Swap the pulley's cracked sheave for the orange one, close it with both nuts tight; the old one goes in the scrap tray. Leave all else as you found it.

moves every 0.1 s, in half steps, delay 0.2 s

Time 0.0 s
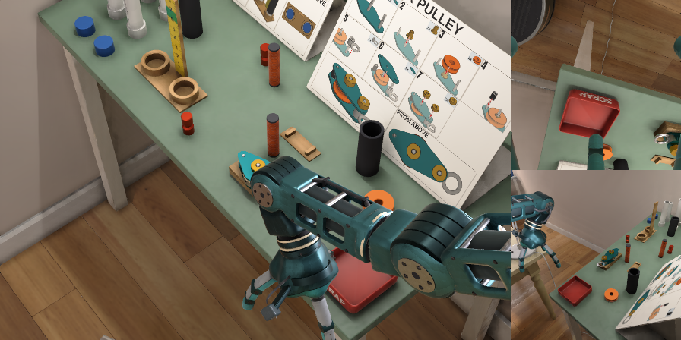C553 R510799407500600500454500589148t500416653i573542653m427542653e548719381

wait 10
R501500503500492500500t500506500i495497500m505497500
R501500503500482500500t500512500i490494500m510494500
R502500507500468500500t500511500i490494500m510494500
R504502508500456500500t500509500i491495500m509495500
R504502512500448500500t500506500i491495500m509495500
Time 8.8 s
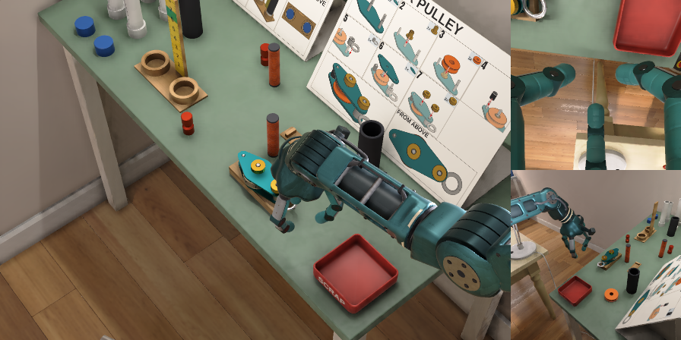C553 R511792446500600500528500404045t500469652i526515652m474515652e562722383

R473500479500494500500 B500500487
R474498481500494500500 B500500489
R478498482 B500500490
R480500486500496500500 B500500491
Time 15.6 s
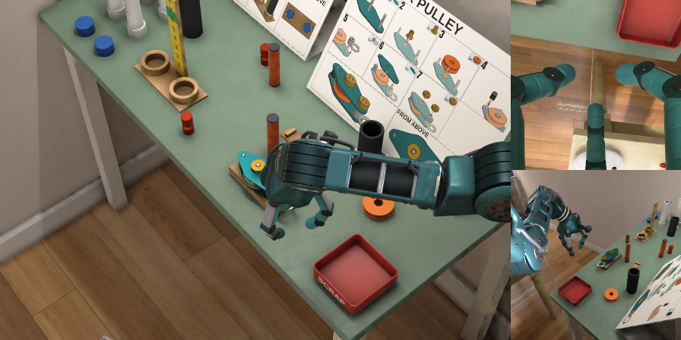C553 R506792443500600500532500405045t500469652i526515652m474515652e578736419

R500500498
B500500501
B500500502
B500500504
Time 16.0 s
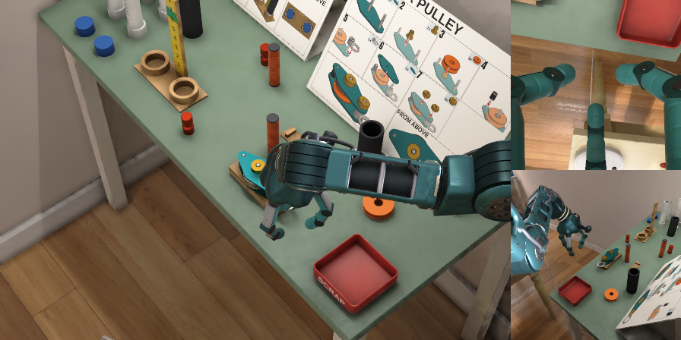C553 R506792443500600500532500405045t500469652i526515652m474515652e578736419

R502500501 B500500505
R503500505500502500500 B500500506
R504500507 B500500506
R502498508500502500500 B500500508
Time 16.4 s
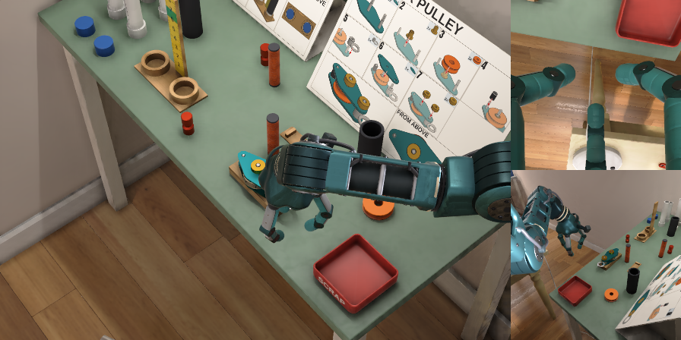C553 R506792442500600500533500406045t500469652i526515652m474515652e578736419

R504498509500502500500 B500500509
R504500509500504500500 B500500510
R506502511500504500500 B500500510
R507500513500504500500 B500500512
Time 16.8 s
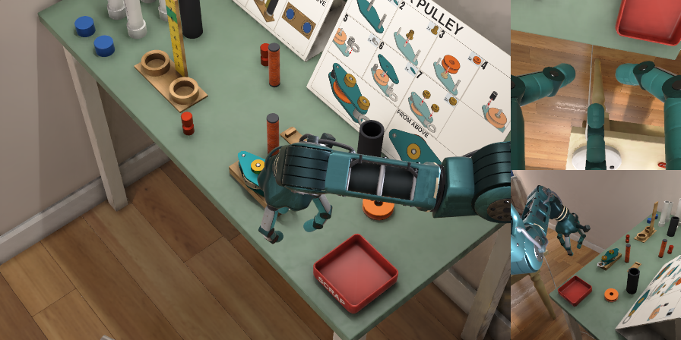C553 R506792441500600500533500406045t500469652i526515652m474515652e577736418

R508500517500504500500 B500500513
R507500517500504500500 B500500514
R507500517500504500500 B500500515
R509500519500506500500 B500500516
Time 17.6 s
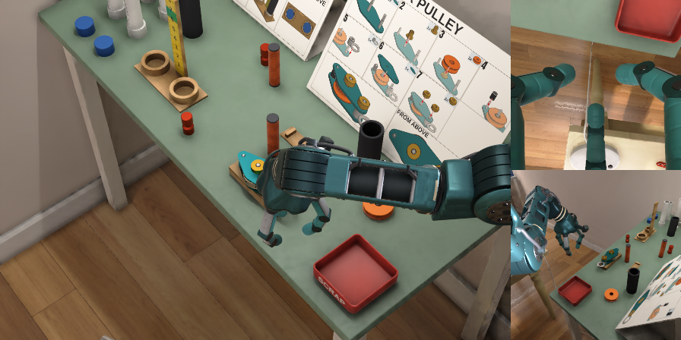C553 R505792440500600500534500406045t500469652i526515652m474515652e577737418

R511500527500508500500 B500500520
R511500527500508500500 B500500521
R512498527500508500500 B500500522
R512498529502508500500 B500500522
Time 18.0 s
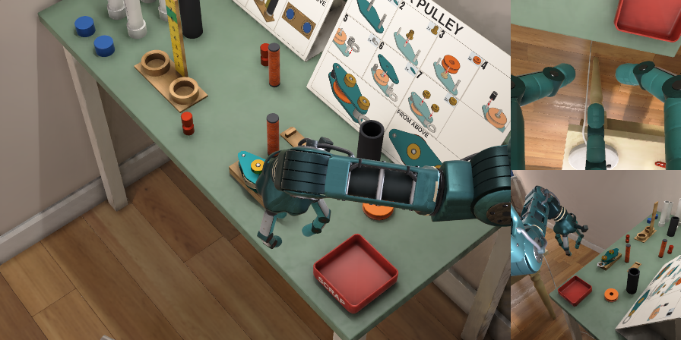C553 R505792439500600500535500406045t500469652i526515652m474515652e577737418

R514500531502508500500 B500500523
R515502531500508500500 B500500523
R515500532500508500500 B500500524
R514500534500510500500 B500500524
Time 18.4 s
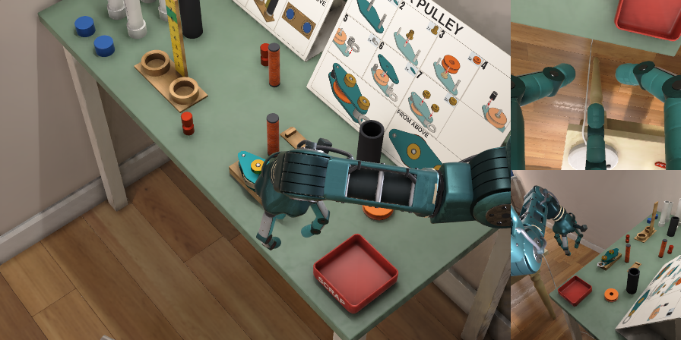C553 R505792438500600500536500407045t500469652i526515652m474515652e577738417

R514500534500510500500 B500500525
R515500534500510500500 B500500525
R516498535500510500500 B500500525
R516500535500510500500 B500500525
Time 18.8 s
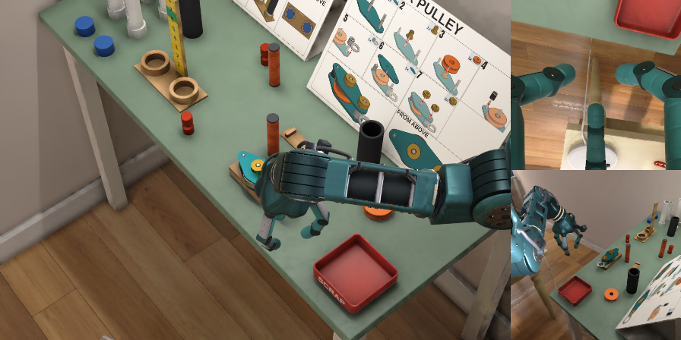C553 R504792438500600500536500407045t500469652i526515652m474515652e577738417

R515500537500510500500 B500500526
R516500538502510500500 B500500527
R518500536502510500500 B500500527
R517500537500510500500 B500500526
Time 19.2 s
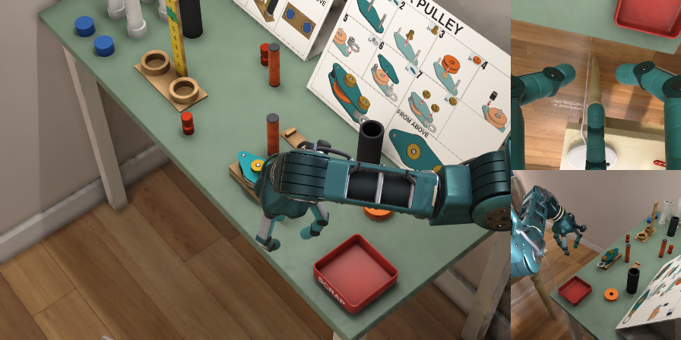C553 R504792438500600499536500407045t500469652i526515652m474515652e576739417

R516500539500510500500 B500500526
R515500539500510500500 B500500527
R517500538500510498500 B500500527
R516500538500510498500 B500500527
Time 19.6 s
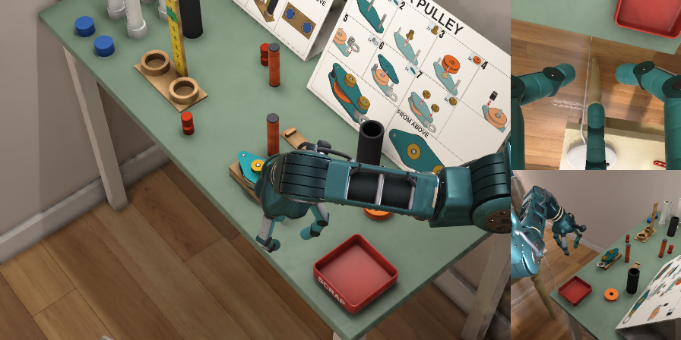C553 R504792437500600500536500407045t500469652i526515652m474515652e577739416

R517500539502510500500 B500500526
R517500538502510501500 B500500526
R518500538500510500500 B500500526
R516498538500512500500 B500500526
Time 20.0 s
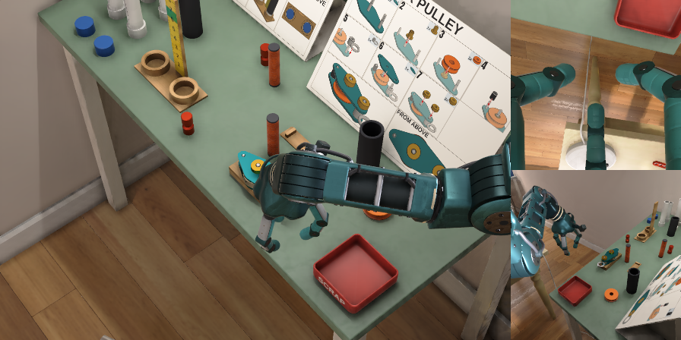C553 R504792437500600500537500407045t500469652i526515652m474515652e576740416

R515500538500510500500 B500500525
R515500537500510500500 B500500525
R516500538500510500500 B500500525
R516500536500510500500 B500500525
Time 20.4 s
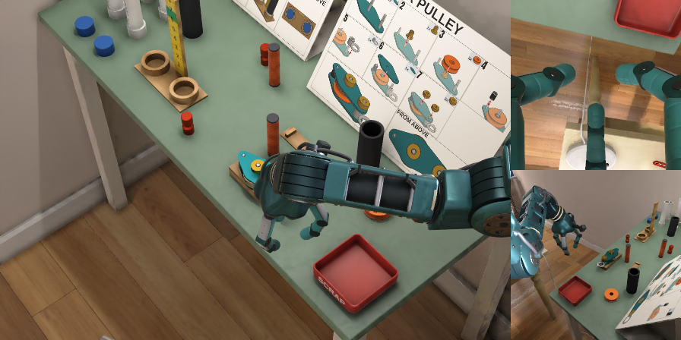C553 R504792437500600500537500407045t500469652i526515652m474515652e576740415

R516500535500510500500 B500500524
R516500535503510499500 B500500523
R515500535503510499500 B500500523
R514500535500510500500 B500500522
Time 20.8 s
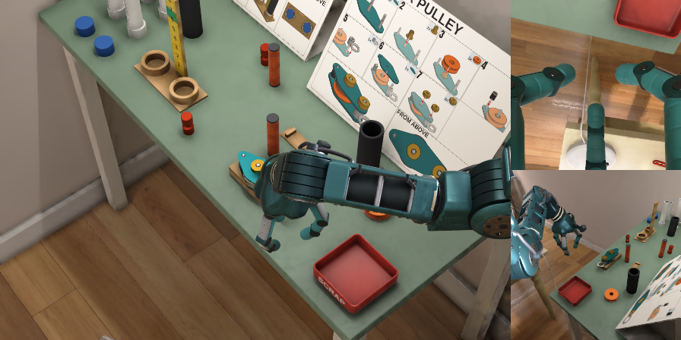C553 R504792437500600499536499407045t500469652i526515652m474515652e576740415

R515500534500508500500 B500500522
R515500532500508500500 B500500521
R513500532500508500500 B500500520
R513500530500508500500 B500500519
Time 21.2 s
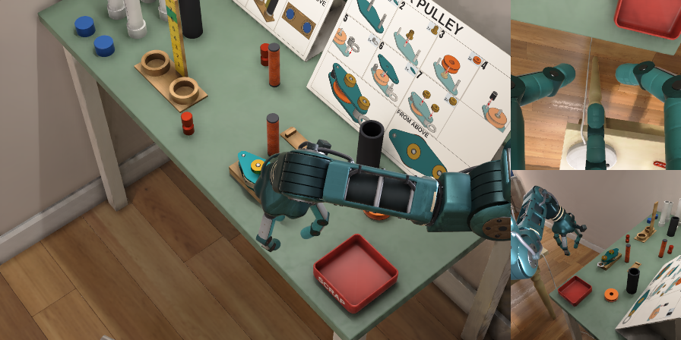C553 R504792438500600500536500407045t500469652i526515652m474515652e576741414

R511500529500508500500 B500500518
R512500528500508500500 B500500518
R511498528500508500500 B500500517
R512500526500508500500 B500500516
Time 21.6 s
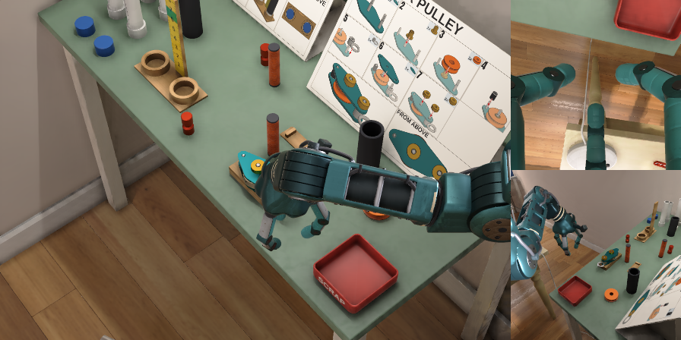C553 R505792438500600499536500407045t500469652i526515652m474515652e576741414

R511500524500506500500 B500500515
R511500524503506499500 B500500514
R509500523503506499500 B500500513
R508500520500506500500 B500500512
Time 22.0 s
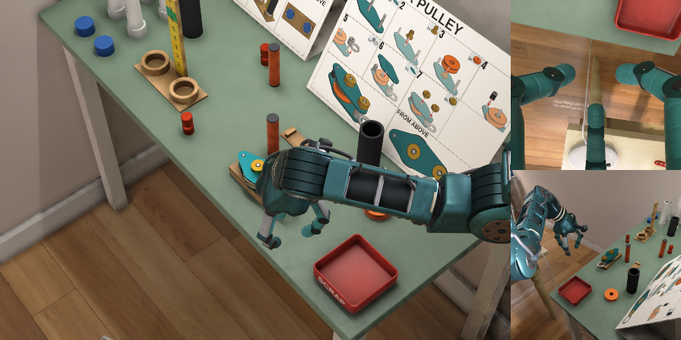C553 R505792439500600499535499406045t500469652i526515652m474515652e576741413

R509500518500506500500 B500500511
R509500519500504500500 B500500510
R507500517500504500500 B500500509
R507500515500504500500 B500500508
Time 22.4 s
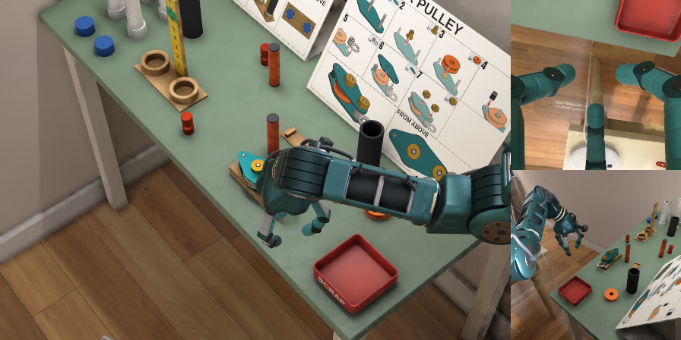C553 R505792439500600500534500406045t500469652i526515652m474515652e576741413

R506500512500504500500 B500500507
R504500511500504500500 B500500506
R504500511 B500500505
R503500510500502500500 B500500503
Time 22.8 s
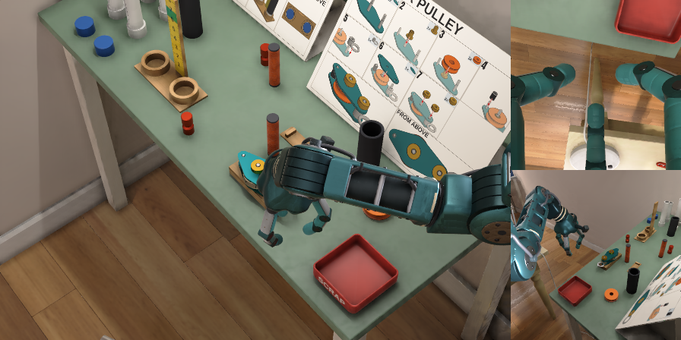C553 R505792440500600500534500406045t500469652i526515652m474515652e576741413

R504500508500502500500 B500500502
R502498507
R502500504500502500500
R500500503
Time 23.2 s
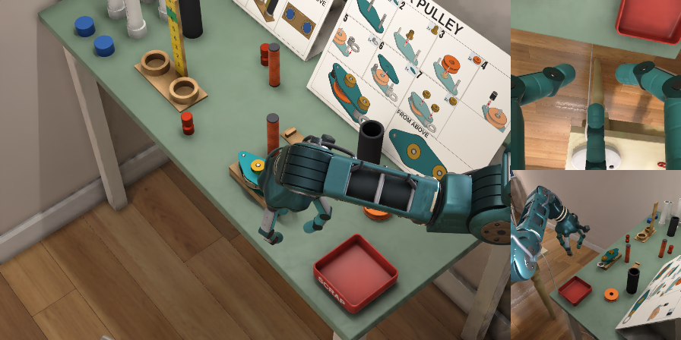C553 R506792441500600500533500406045t500469652i526515652m474515652e576741413

R500500503
hold
hold
R500500503
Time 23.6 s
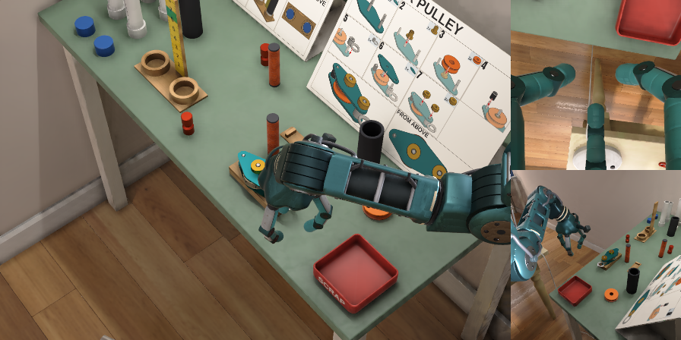C553 R506792441500600500533500405045t500469652i526515652m474515652e576741413

R499500514
R496500535500498500500
R493502565500496500500
R490504591500496500500
R488504607500496500500
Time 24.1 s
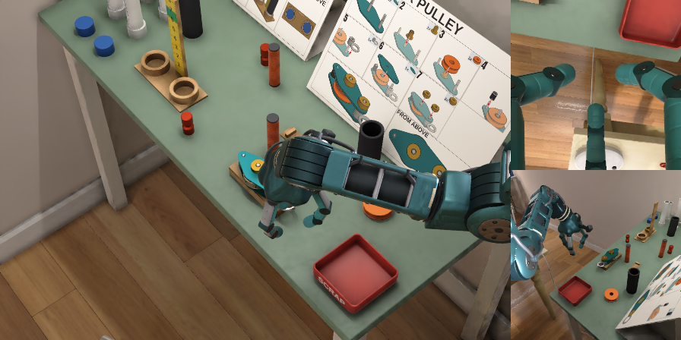C553 R506792445500600500533500406045t500469652i526515652m474515652e576741414

R489502613500494500500
R489502615502494501500
R489502615502494501500
R489502615503494500500
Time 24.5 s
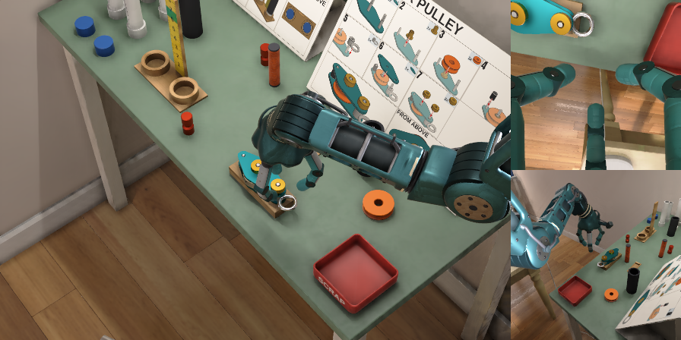C553 R503793465500600499536499407045t500469652i526515652m474515652e569739422

R489502613
R489502610502496501500
R489502603502494501500
R492500580
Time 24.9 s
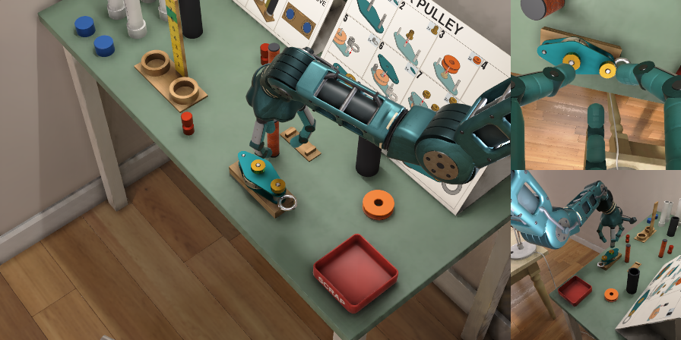C553 R501794489501600499540499408045t500469652i526515652m474515652e561732435

R497500550502498501500
R497500523
hold
hold
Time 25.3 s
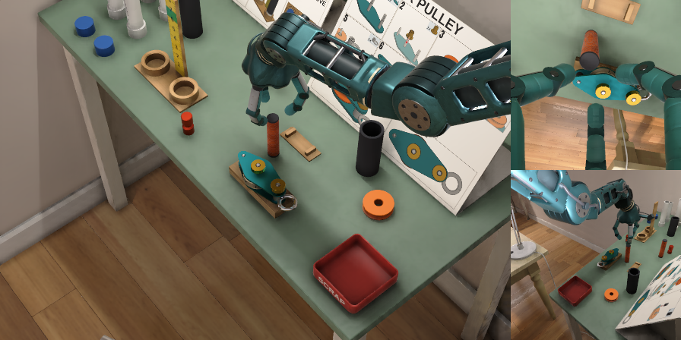C553 R499794506500600499542499409045t500469652i526515652m474515652e555723447

hold
hold
hold
hold
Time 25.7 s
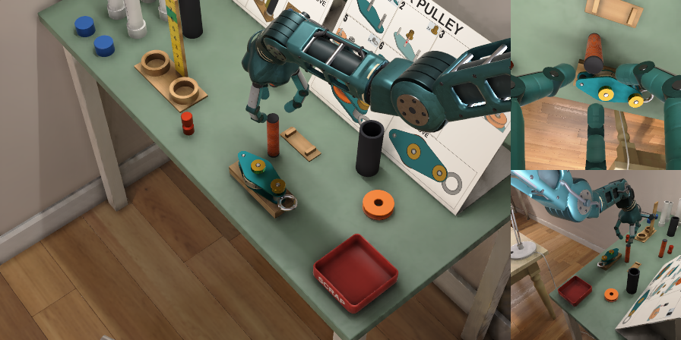C553 R499794507500600500542500409045t500469652i526515652m474515652e554722448

hold
R500498500e501510498
Re502518497
Re504524498
Re502524497
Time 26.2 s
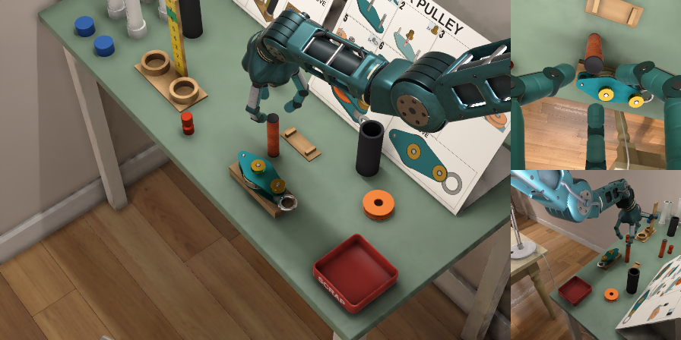C553 R499794507500600500542500409045t500469652i526515652m474515652e555723447

Re502528497
Re501532498
Re501536498
Re501538498
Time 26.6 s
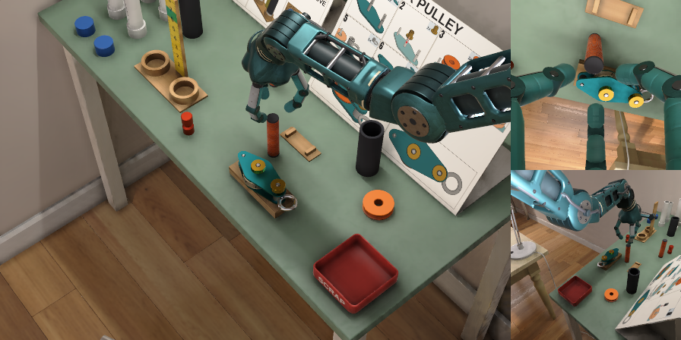C553 R499794507500600500542500409045t500469652i526515652m474515652e555728447

Re500540500
Re499540502
Re499540502
R500498500e498538503
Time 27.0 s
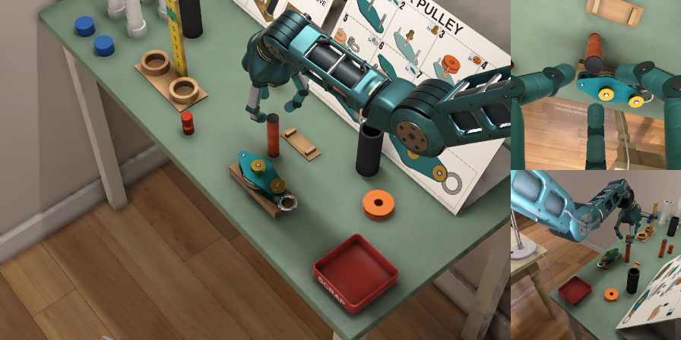C553 R499794507500600500543500409045t500469652i526515652m474515652e556736446

Re496538505
Re496538505
Re494538505
Re492536507
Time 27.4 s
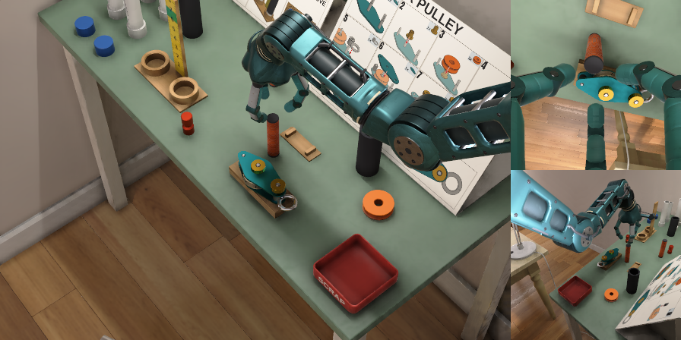C553 R499794507500600500542500409045t500469652i526515652m474515652e555744447

Re492534507
Re492534507
Re492534507
R500500500e491532508
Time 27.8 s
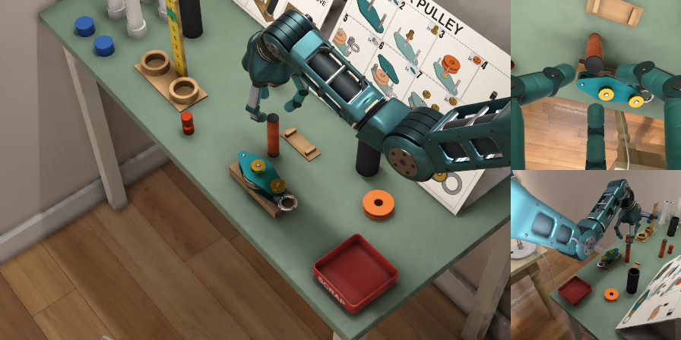C553 R499794507500600500542500409045t500469652i526515652m474515652e554752448

Re491530508
Re491530508
Re491530508
Re490530510
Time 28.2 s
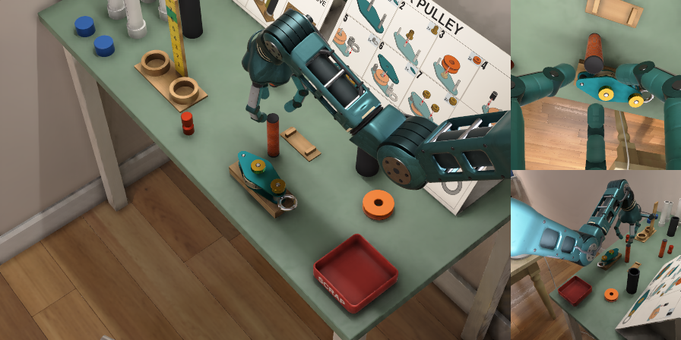C553 R499794507500600500542500409045t500469652i526515652m474515652e553759449

R500500500e491524508
R500502500e492518507
Re494512505
hold
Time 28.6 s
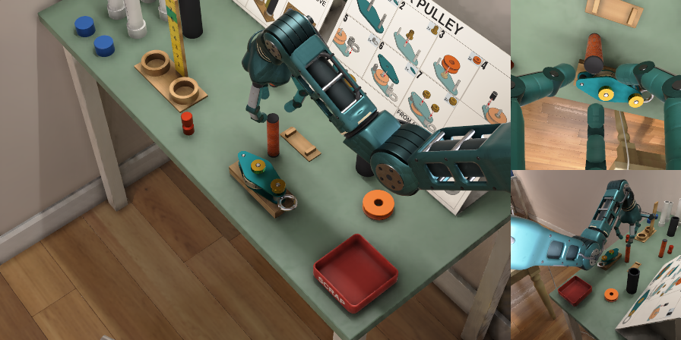C553 R499794507500600500542500409045t500469652i526515652m474515652e551765451

Re498508503
hold
hold
hold
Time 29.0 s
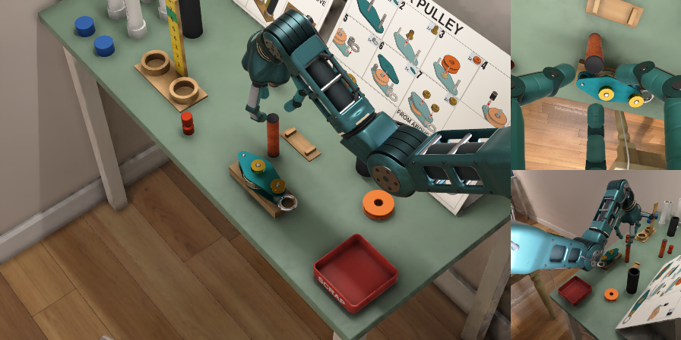C553 R499794507500600500542500409045t500469652i526515652m474515652e550767452

hold
R502508501t500503500i497498500m503498500
R500518503t500502499i497498499m503498499
R501530506t500506498i493496497m507496497
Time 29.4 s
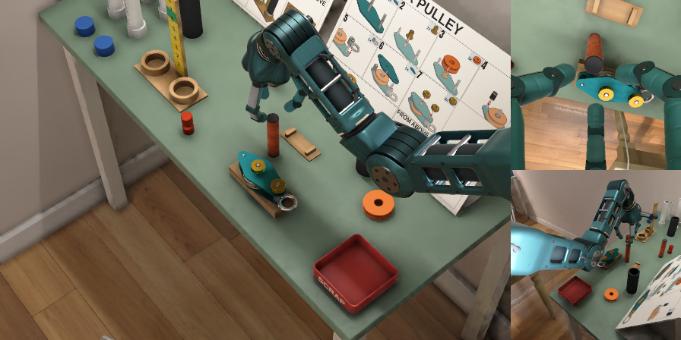C553 R499794507500600500542500409045t500469652i526515652m474515652e550767452

R501536508t500500501i499500500m501500500
R501538508t500502500i497498499m503498499
R501536506t500499501i502501502m498501502
R499532502t500502499i499499500m501499500
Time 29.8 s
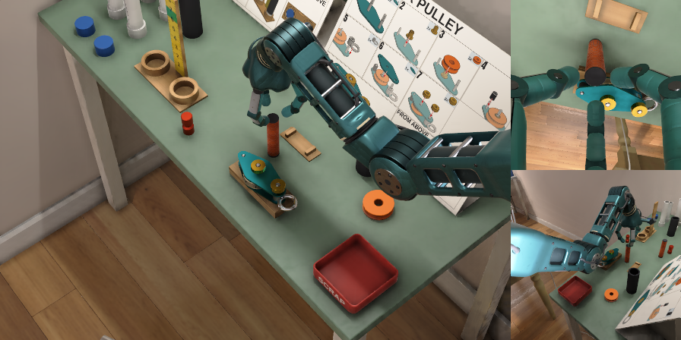C553 R499800508500600500543500410036t500473652i522513651m478513651e551769451

R500528500t500505498i495497498m505497498
R500522500t500500501i501501501m499501501
R501516498t500499501
R500506500
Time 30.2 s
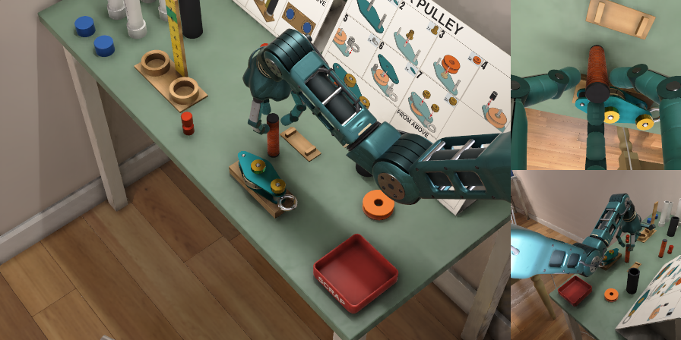C553 R499807508500600500542500409030t500476651i520511651m480511651e552770450

hold
hold
Rt500505500i495497500m505497500
hold
Ri495497499m505497499
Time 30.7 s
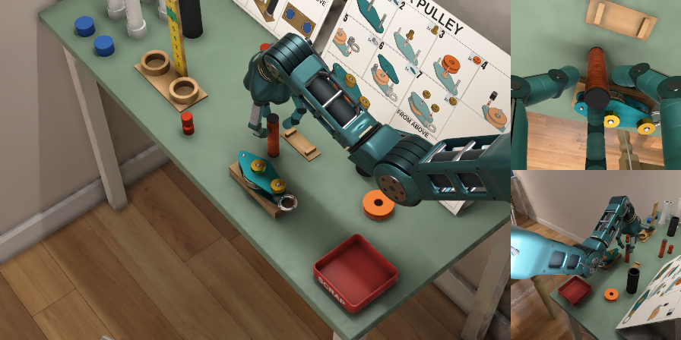C553 R499808508500600500542500409037t500474652i523513653m477513653e553771450

Rt500505500i495497499m505497499
Rt500501500i498499499m502499499
Rt500504499i494497498m506497498
Rt500506497i491495496m509495496
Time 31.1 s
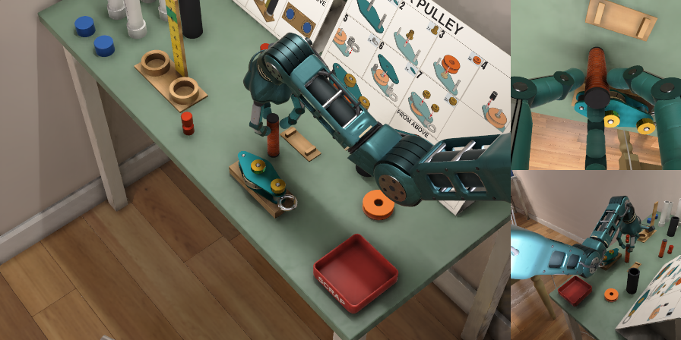C553 R499808508500600500542500409025t500479652i518510652m482510652e553771450

Rt500508497i489494495m511494495
hold
Rt500506497
hold
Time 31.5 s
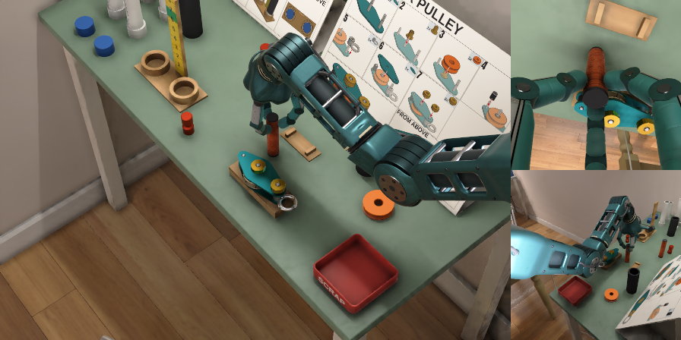C553 R499808508500600500542500409019t500482652i515509652m485509652e553771450

hold
R500496500
R500492500
R499486502
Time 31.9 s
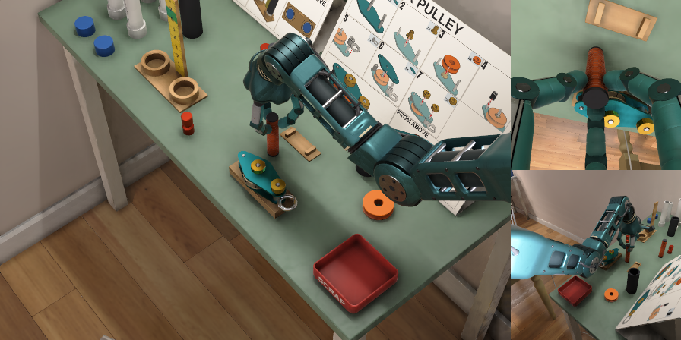C553 R499808508500600500542500409019t500482651i515509652m485509652e553771450

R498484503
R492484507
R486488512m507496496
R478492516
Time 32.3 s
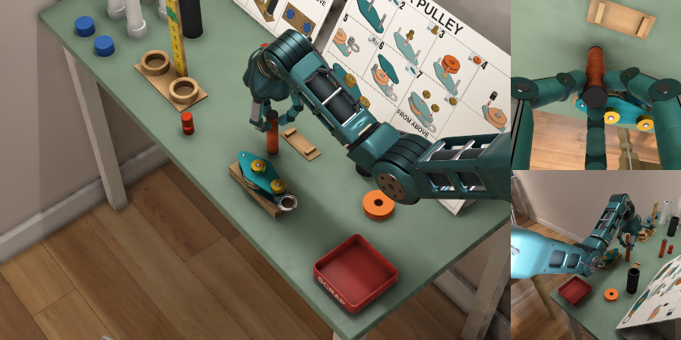C553 R499805509500600500542500409019t500481652i515509652m486508651e552770451

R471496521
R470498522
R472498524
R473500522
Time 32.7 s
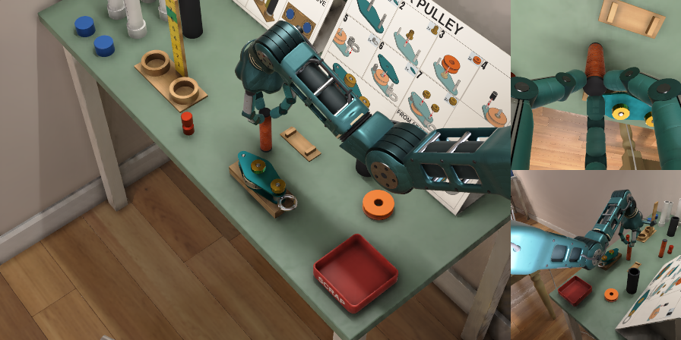C553 R495804512500600500543500409019t500481652i515509652m486508651e549765453

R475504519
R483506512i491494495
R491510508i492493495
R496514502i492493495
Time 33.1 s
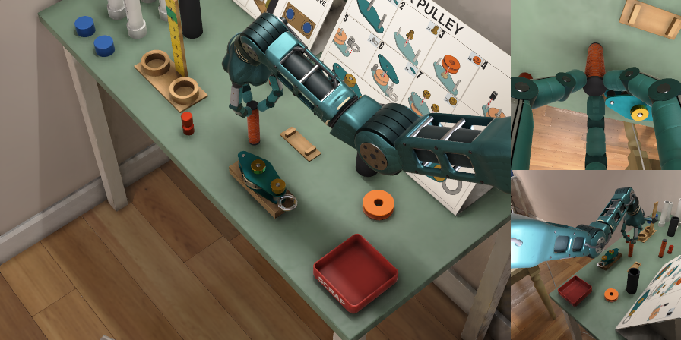C553 R489804516500600500543500409019t500481652i515509652m486508651e545758457

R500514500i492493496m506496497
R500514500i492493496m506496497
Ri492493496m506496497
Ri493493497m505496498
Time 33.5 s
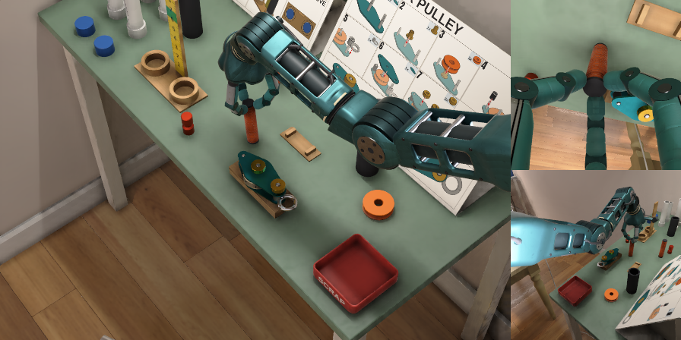C553 R488804517500600500542500409018t500481652i515509651m486508650e544756458

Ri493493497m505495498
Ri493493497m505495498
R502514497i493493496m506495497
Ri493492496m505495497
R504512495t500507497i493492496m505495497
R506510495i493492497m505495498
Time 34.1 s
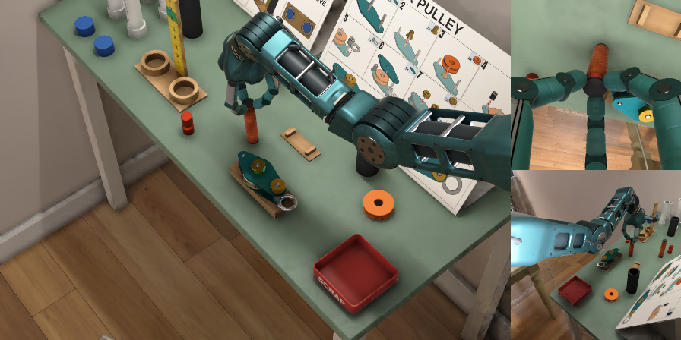C553 R488804517500600501542501409019t500481652i515509651m486508651e544756458

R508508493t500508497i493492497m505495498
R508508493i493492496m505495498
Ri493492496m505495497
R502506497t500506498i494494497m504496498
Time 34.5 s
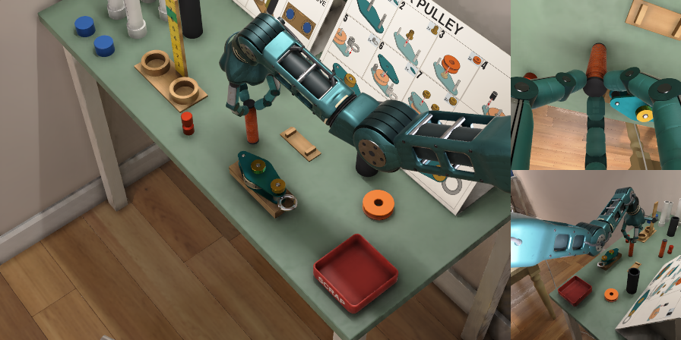C553 R488804517500600501542501409019t500481651i515509651m486508651e544758457

Rt500502499i498498499m501499499
Rt500499500i501500500m499500500
Rt500499500m499501500
Rt500498500i502501500m498501500
